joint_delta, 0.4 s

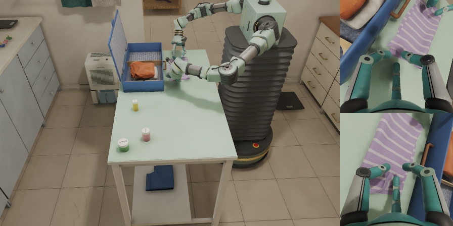R joints 64 42 -75 98 107 -64 70, 527 -83 889, 12 62 -77, 99 -10 8, 32, tips 0 -24 147, 21 12 147, -21 12 147. L joints 67 44 -77 83 128 -67 109, 559 147 888, 7 -68 -73, -44 -68 58, 26, tips 0 21 147, 18 -11 147, -18 -10 147. Torso joints 378. Base. Camera 650 1597 1855, -3 -75 -66, -100 5 -1

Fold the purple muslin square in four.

R500491487534451514572501t500499501i501501500m499500500 L506514508526487483458501t500501501i500500500m500500500 B500500500
